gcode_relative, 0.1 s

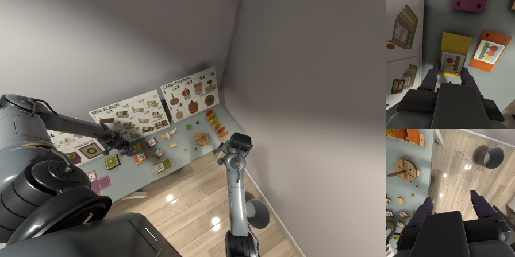R 463 5 226, 0 0 -100, 0 -100 0, 94. L 145 553 30, 0 0 -100, -41 -91 0, 55. Base. Camera 209 38 923, 35 27 -90, 62 -79 0

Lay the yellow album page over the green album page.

T2 G91 G1 X-0.1 Y0.2 Z2.4 A0.0 B0.0 C0.0 S44.4
